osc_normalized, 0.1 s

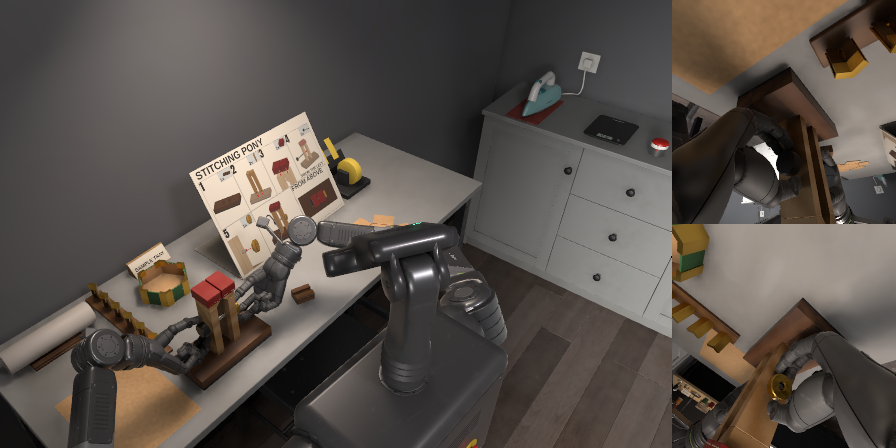R 478 -58 104, -7 100 0, 9 1 -100, 35, tips 14 22 124, 23 71 125, 6 71 125, -10 43 56, -22 42 51. L 475 41 105, 7 -100 0, 28 2 96, 35, tips 14 -21 124, 24 -71 125, 6 -72 126, -10 -43 57, -22 -42 51. Base. Camera -267 414 1000, 54 -57 -61, -73 -69 0

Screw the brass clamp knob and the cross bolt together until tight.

[-0.002, -0.001, -0.001, 0.015, -0.283, 0.002, 0.29, 0.003, 0.009, 0.000, 0.000, 0.000, 0.000, 0.000, -0.012, 0.000, 0.000, -0.009, 0.029, -0.001, -0.004, 0.027, 0.001, 0.003, 0.002, -0.016, 0.284, -0.005, 0.28, 0.006, -0.009, 0.000, 0.000, 0.000, 0.000, 0.003, 0.013, 0.000, 0.000, 0.004, 0.017, 0.002, 0.010, 0.020, 0.000, 0.000, 0.000]
